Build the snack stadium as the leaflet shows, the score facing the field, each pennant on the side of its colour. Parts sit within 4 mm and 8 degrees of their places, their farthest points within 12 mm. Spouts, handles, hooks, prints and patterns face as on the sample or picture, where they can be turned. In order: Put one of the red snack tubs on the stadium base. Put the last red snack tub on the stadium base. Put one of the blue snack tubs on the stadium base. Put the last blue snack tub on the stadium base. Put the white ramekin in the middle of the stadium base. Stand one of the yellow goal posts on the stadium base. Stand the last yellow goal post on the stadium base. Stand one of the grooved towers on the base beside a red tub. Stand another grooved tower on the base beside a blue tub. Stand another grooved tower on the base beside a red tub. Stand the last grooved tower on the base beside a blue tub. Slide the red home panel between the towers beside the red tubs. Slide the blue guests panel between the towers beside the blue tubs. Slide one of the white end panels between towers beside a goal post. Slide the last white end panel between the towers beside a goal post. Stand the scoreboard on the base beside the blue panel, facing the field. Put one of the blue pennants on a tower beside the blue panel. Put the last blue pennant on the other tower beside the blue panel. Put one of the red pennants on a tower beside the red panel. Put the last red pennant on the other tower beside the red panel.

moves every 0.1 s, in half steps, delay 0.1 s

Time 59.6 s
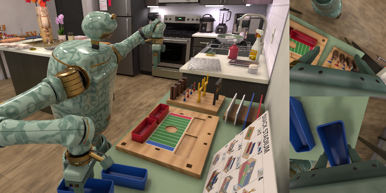C524 R458624354499600499490499401057e387576364 L516581541501600500518500598110e494542607

R590482572500464500500
R593494577502462500500
R593498577502460500500
R595498576500460498500
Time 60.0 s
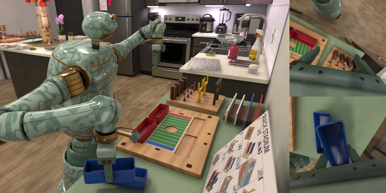C524 R476619368499600500515500401057e405571357 L516581541501600500518500598110e494542607

R597498578500460498500
R595498578500462498500e616472503
R594498580500460498500
R595496578500460498500
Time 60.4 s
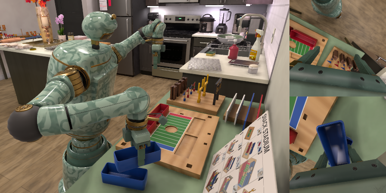C524 R497619385499600499543500410057e430566355 L516581541501600500518500598110e494542607

R595498578500460498500
R595498578500462498500
R597498578500462498500
R595498576500462498500
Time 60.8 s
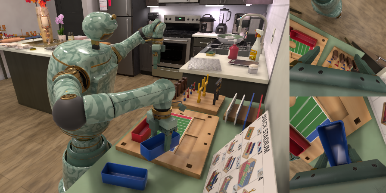C524 R517619401499600499567500426057e456562363 L516581541501600500518500598110e494542607

R593500575500460498500
R588502572500462498500
R571518558500470498500
R549534538500480498500
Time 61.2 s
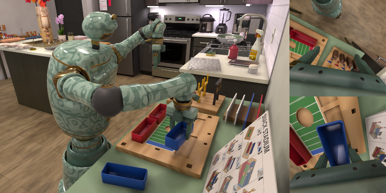C524 R537620417499600499586500448057e477560377 L516581541501600500518500598110e494542607

R526542519500490498500
R511538505
R502524500
hold
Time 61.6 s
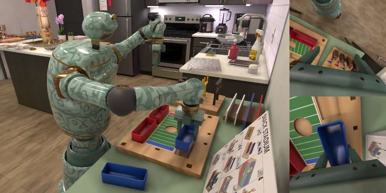C524 R544628423499600500590500457057e483564383 L516581541501600500518500598110e494542607

hold
hold
R499506498498500501500
R499512498
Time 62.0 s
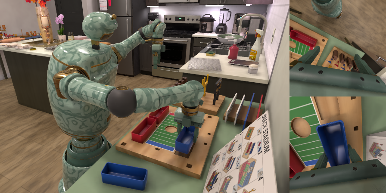C524 R544629423500600500590500457057e483565383 L516581541501600500518500598110e494542607

R500512500498500501500
R500508500
R498508501
R498508501
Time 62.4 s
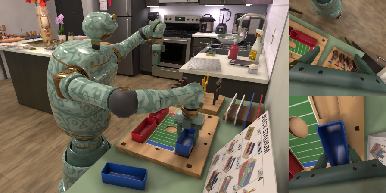C524 R544632423499600498590500457057e484566384 L516581541501600500518500598110e494542607

R498510500
R500510500
R500506500
hold
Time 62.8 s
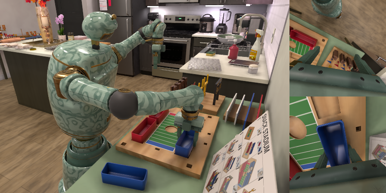C524 R544634423499600498590500457057e484567384 L516581541501600500518500598110e494542607

hold
R498498500
R498500500500500500514
hold
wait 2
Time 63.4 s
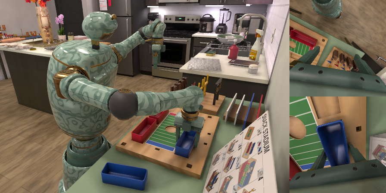C524 R544635423499600498590500457071e484568384 L516581541501600500518500598110e494542607

R498496500
R498482501
R500464502
R500450500
R495444497500502500508
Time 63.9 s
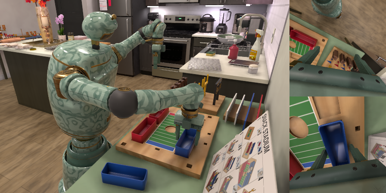C524 R544631423499600498590500457071e484566384 L516581541501600500518500598110e494542607

R470450481500516500500
R444464460500534500500
R424478445500548498500
R412490436500556498500
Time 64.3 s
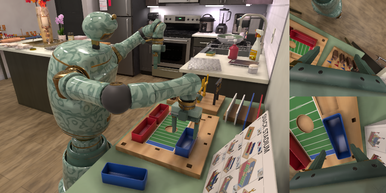C524 R538621419499600498584500446079e478560378 L516581541501600500518500598110e494542608

R405496433500558500500
R403496432500558500500
R404496435500560500500
R403496432502560500500
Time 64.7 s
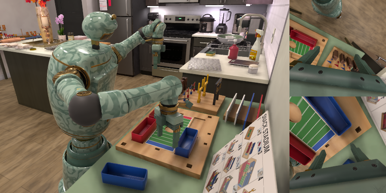C524 R519619405500600499555499416079e459562364 L516581541501600500518500598110e494542608

R405496433502558500500
R405498433500558500500
R406498435500558500500
R410502438501556502500
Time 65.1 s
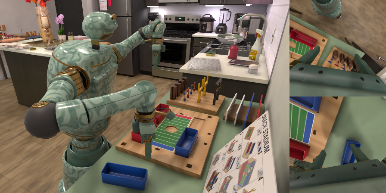C524 R498618390501600499514499401079e434566356 L516581541501600500518500598110e494542608

R429520451501544502500
R450540466500530502500
R475544482500516502500
R493538494
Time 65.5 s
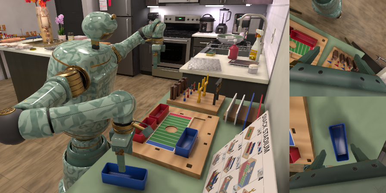C524 R483622380500600500481500402079e414570355 L516580541501600500518500598110e494542608

R498522500
hold
hold
hold
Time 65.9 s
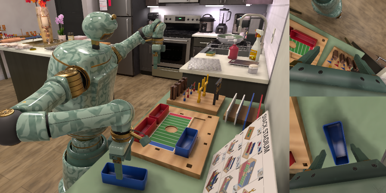C524 R482628379500600500479500402079e413570356 L516581541501600500518500598110e494542607

R500512498
R499524498500498500500
R498532500
R498536500
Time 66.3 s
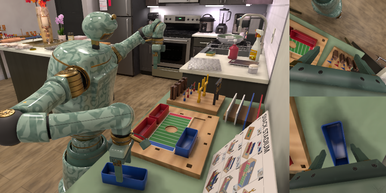C524 R482631379500600500479500402079e413571356 L516581541501600500518500598110e494542607

R500530500
R500520500500500500476
hold
R500502500
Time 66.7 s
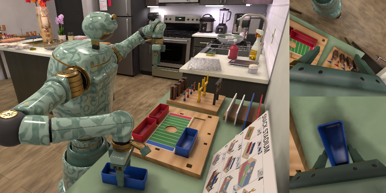C524 R482637379499600500480500402057e414571356 L516581541501600500518500598110e494542607

hold
R500496500
R498480500
R500458502
R503430507500504500500
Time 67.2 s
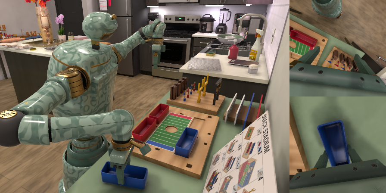C524 R482634379499600500480500402057e414571356 L516581541501600500518500598110e494542607

R513416515500510500500
R539432542500526500500
R564460568500542500500e597474498
R579482582500550500500
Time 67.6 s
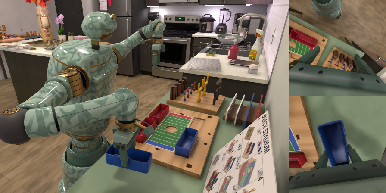C524 R488620385500600500466500406057e419569355 L516580541501600500518500598110e494542607

R583488585500552500500
R581494585500552500500
R584494587500554500500
R582494587500554498500
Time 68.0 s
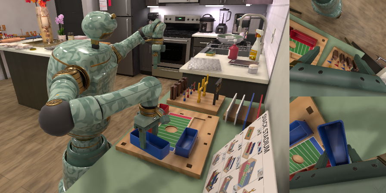C524 R506618403499600499433499426057e445565358 L516581541501600500518500598110e494542607

R582494587500554498500
R582494587502554499500
R584494587502554499500
R582494587500554498500
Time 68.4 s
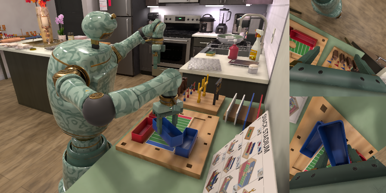C524 R524616422499600500409499459057e469565370 L516581541501600500518500598110e494542607

R580496587500554498500
R584494587500554498500
R585494586500554498500
R583494585500554498500
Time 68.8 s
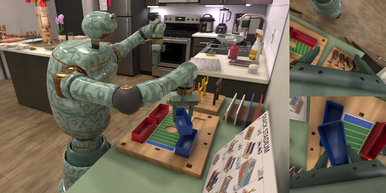C524 R542615441499600500400499498057e487566389 L516581541501600500518500598110e494542607

R581498585500554498500
R571510572500546498500
R558526559500538498500
R540544540500526498500
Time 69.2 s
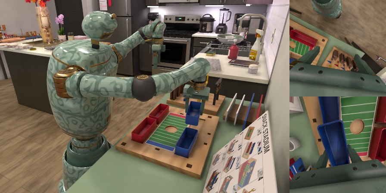C524 R558616457499600500406499534057e498566413 L516581541501600500518500598110e494542607

R524554522500514498500
R513554507500506498500
R506542501
R500522498
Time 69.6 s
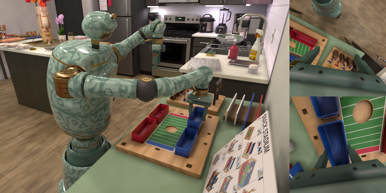C524 R563627462499600500410499543057e501572424 L516581541501600500518500598110e494542608

hold
R499500498
hold
hold
R500504500498500500500
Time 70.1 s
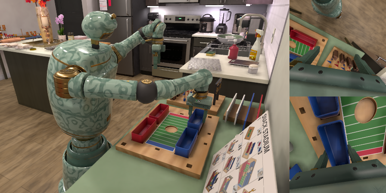C524 R563629462499600500410499543057e501574424 L516581541501600500518500598110e494542608

R501510502
R501510502499500498500
R500508500
R498510500
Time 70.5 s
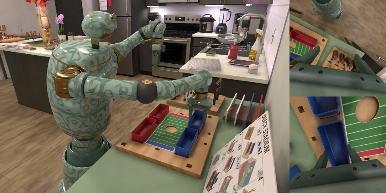C524 R563631462500600499410500543057e501575425 L516581541501600500518500598110e494542608

R498512500
R498508500
hold
hold
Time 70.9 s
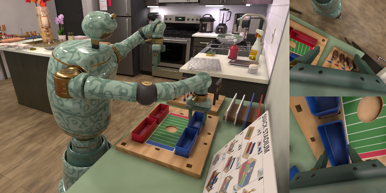C524 R563633462501600499410501543057e500576425 L516581541501600500518500598110e494542608

L515496506
R500500500500500500514 L536494514
L558490524
R500496500 L575488530
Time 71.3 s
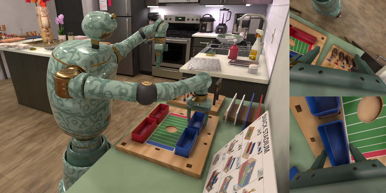C524 R563633462500600499410501543071e500576425 L521580543500600500519500598110e494543607

R498480500 L583488532
R498462500 L579492531
R498450500 L552506522
R498444500 L524518512
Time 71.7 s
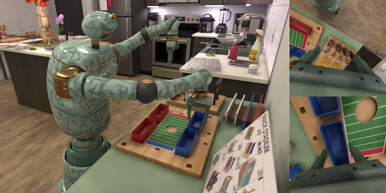C524 R563628462500600499410501543071e501574424 L538578550500600500518500598110e497544605

R498446501 L507514504
R498458501
R500476500
R498492500
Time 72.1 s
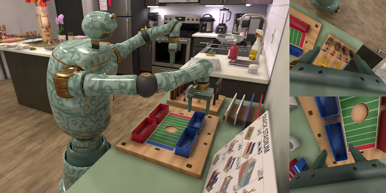C524 R563618462500600499410501543071e501567425 L540581551500600500518500598110e498546605

hold
R500498500
hold
hold
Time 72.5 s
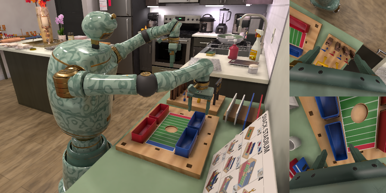C524 R563618462500600499410501543071e501567425 L540581551501600500518500598110e498546606

hold
hold
hold
L498498500
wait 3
B501501494
B502503484
B504505472
B506506462
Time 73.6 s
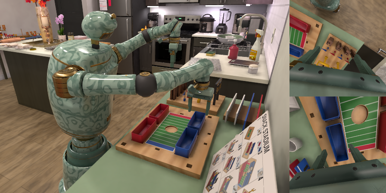C524 R563618459500600499411501545071e500567423 L541580548501600500520500598110e501546604

B508508452
B509510442
B510511435
B511512430
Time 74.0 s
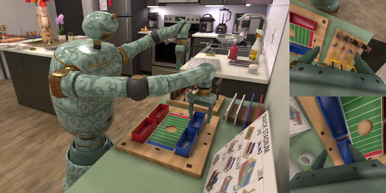C524 R560618440500600499418501557071e492567414 L551580532501600500534500594110e519546593

B513512425
B513512423
B513513421
B512513422
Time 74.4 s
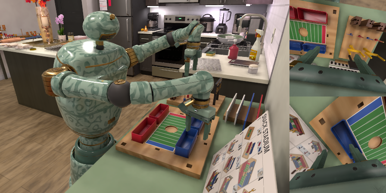C524 R550618412500600499433501574071e478567401 L561581503500600500554500584110e543546570

B512512425
B511512429
B511511435
B509509444
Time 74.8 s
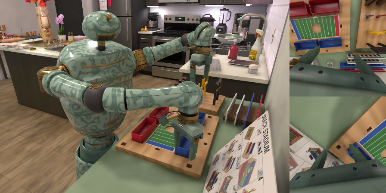C524 R533618386500600499451501587071e460567392 L565580472500600500572500570110e562546541

B507508454
B506506463
B505505473
B502503484
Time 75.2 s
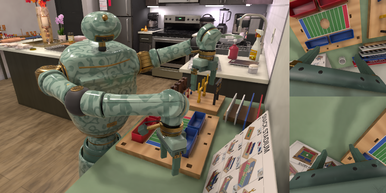C524 R519618372500600499464501593071e448567388 L563580452500600500581500559110e571546521

hold
hold
hold
hold
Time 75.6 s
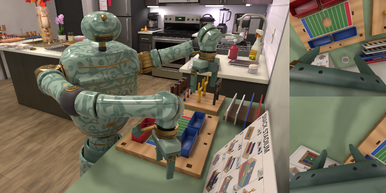C524 R516618370500600499467501594071e446567388 L562580449500600500583500556110e572546517

hold
hold
R481488504 L514512495500500500470
R462478503 L532528487
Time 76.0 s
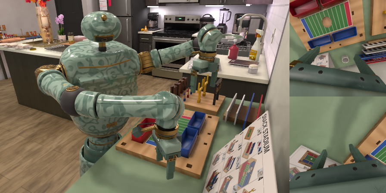C524 R516618370500600499467501594071e446567388 L563580449500600500583500556110e572546517

R439466504 L553544475
R420454510 L571558469
R405448511 L582568466
R399444511 L587572463
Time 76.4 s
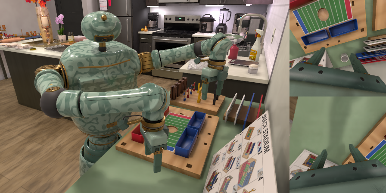C524 R504611371500600499467501594071e432564379 L573590444500600500583500556080e574552513

R396442513 L589572461
R394440514 L589574461
R394442512502500500500 L589574463
R396444513 L582572464
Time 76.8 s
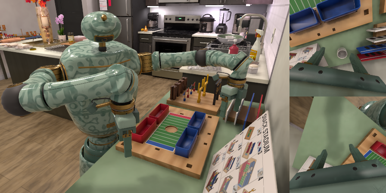C524 R483599373500600498467502594071e411558373 L593606436499600501583500556080e574561504

R396444513 L564572474
R394442512 L541572483
R394442512 L520558492
R398442513 L507542497
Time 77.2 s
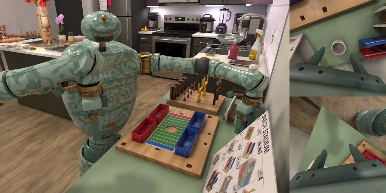C524 R461587375501600499467501594071e390552373 L606622430499600501583500556080e572570492

R402446514 L500524498
R415456511
R440482509
R466506506
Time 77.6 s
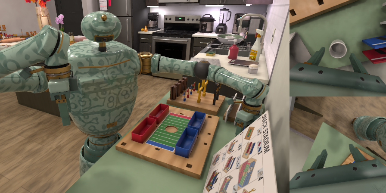C524 R440576377501600499467501594071e372548378 L607628429500600500583500556080e572573492

R485512503
R496504501
L500498502
hold
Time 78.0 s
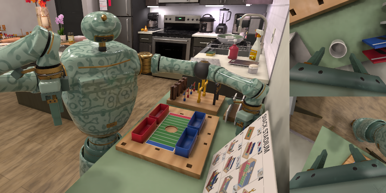C524 R436577378500600500467500594071e368549379 L607628429500600500582500557080e572573492

L500500502
L497508503
L494518507
L497524505
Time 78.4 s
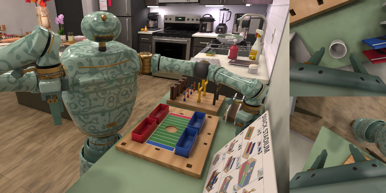C524 R436577378500600500467500594071e368549379 L607629430500600500583500556080e572573492

L499528504498500500500
L498522501
L500516500
hold
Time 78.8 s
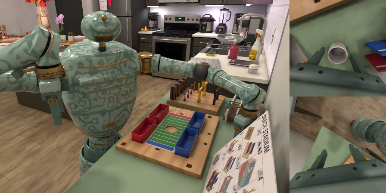C524 R436577378500600500467500594071e368549379 L607634430500600500583500556080e572576494

hold
L498498501
L498498501500500500475
hold
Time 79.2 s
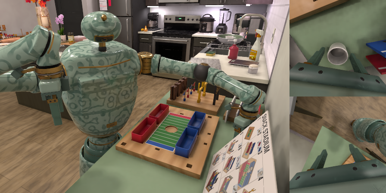C524 R436577378500600500467500594071e368549379 L607635430500600500583500556080e572576494

hold
hold
L500490500
L500472500
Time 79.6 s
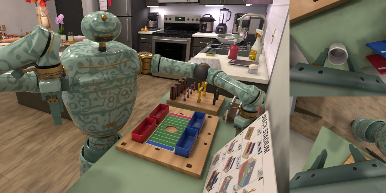C524 R436577378500600500467500594071e368549379 L607635430500600500583500556057e572576494

L486456499
L458446496
L430446494
L410452489
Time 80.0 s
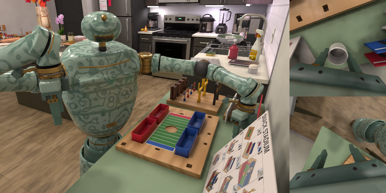C524 R436577378500600500467500594071e368549379 L601626429501600499583500556057e573573496

L400456489
L398458488
L400458489
L406464488501500502500
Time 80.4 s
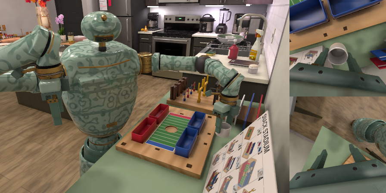C524 R436577378500600500467500594071e368549379 L580616427501600499583499556057e574567499

L428480491
L458504496
L480514497
L492510500
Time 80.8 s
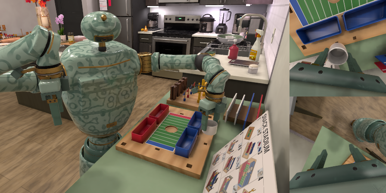C524 R436577378500600500467500594071e368549379 L567614425501600500583500556057e573564497

hold
hold
hold
B498498503
B493491512
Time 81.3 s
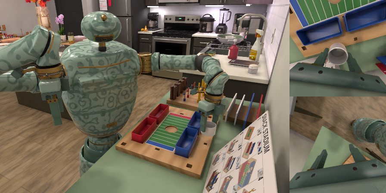C524 R436577378500600500467500594071e368549379 L567615425500600500583500556057e573564496

B486481524
B480472535
B475467543
B473464547
